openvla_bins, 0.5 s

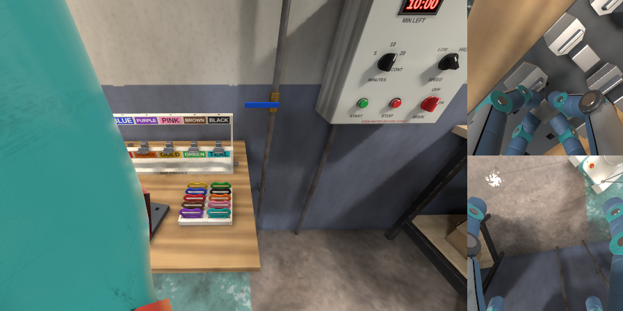R 503 -53 -39, 0 82 57, -58 -47 67, 126, tips 0 -73 123, 72 0 123, 0 72 123, -72 0 123. L -354 146 464, -1 82 58, -98 -12 16, 13, tips 0 13 122, 13 0 122, 0 -14 122, -14 0 122. Base. Head 55 35. Camera 454, 0 -82 -57

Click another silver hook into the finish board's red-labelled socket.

128 128 128 128 128 128 255 128 128 128 128 128 128 128 128 128 128 128 128 111 50 151 129 116 120 1 128 128 128 128 128 128 128 128 128 128 128 128 128 128 128 128 128
